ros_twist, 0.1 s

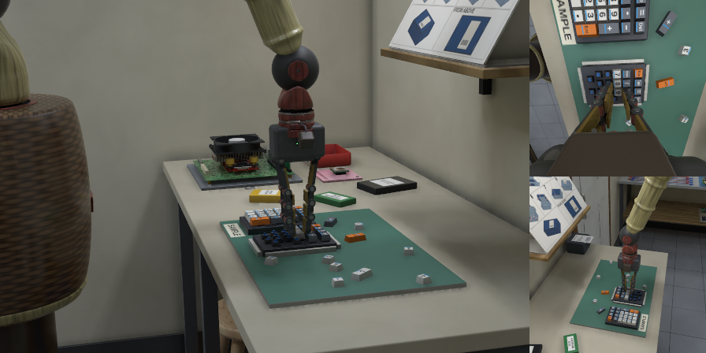R 562 -89 55, 0 0 -100, 100 -5 0, 20. Base. Camera 131 -1502 483, 25 94 -23, 96 -26 -3

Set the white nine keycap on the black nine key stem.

twist: {linear: {x: 0.001, y: 0.000, z: 0.019}, angular: {x: 0.00, y: 0.00, z: 0.00}}
gripper: {position: 0.020}
cmd_vel: {linear: {x: 0.000, y: 0.000}, angular: {z: 0.00}}
